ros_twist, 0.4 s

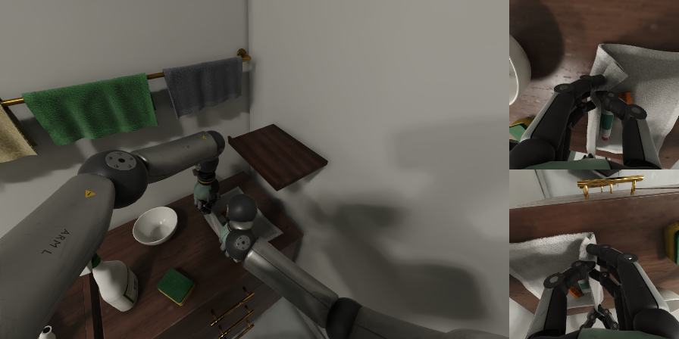R 478 12 59, 10 16 -98, -43 90 10, 2, tips 0 -10 145, 23 -2 144, 0 10 148, -23 -3 145. L 659 102 60, 0 15 -99, 43 -89 -13, 2, tips 0 11 144, 23 6 144, 0 -9 147, -23 0 145. Base. Head -8 42. Camera 139 -12 706, 73 -10 -67, -14 -99 0

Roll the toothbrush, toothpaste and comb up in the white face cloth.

right_twist: {linear: {x: -0.037, y: 0.079, z: -0.002}, angular: {x: -0.11, y: 0.04, z: 0.00}}
right_gripper: {position: 0.000}
right_thumb: {thumb_x: 0.000, thumb_y: 0.000, thumb_z: 0.000}
right_index: {index_x: 0.000, index_y: 0.000, index_z: 0.000}
right_middle: {middle_x: 0.000, middle_y: 0.000, middle_z: 0.000}
right_ring: {ring_x: 0.000, ring_y: 0.000, ring_z: 0.000}
left_twist: {linear: {x: -0.035, y: 0.068, z: 0.002}, angular: {x: 0.04, y: 0.02, z: -0.01}}
left_gripper: {position: 0.000}
left_thumb: {thumb_x: 0.000, thumb_y: 0.000, thumb_z: 0.000}
left_index: {index_x: 0.000, index_y: 0.000, index_z: 0.000}
left_middle: {middle_x: 0.000, middle_y: 0.000, middle_z: 0.000}
left_ring: {ring_x: 0.000, ring_y: 0.000, ring_z: 0.000}
cmd_vel: {linear: {x: 0.000, y: 0.000}, angular: {z: 0.000}}
head: {pan: 0.00, tilt: 0.00}
